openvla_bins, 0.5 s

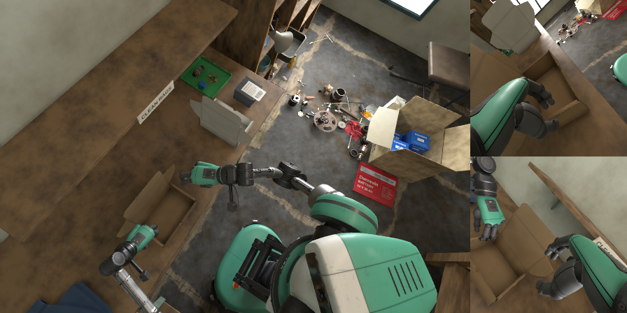R -144 96 894, -40 28 87, -91 -25 -34, 50, tips 15 17 124, 24 82 126, 6 82 125, -10 40 66, -21 39 59. L -330 320 985, -12 34 93, -52 78 -35, 26, tips 15 -26 124, 23 -67 125, 6 -67 125, -10 -42 59, -22 -40 53. Base. Camera 1965, 13 -37 -92

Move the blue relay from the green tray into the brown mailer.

101 105 86 124 107 184 127 128 128 128 128 124 128 128 125 128 127 128 128 129 128 128 144 157 100 143 119 70 84 128 128 128 128 128 128 128 128 128 128 128 129 128 127 131 128 128 128
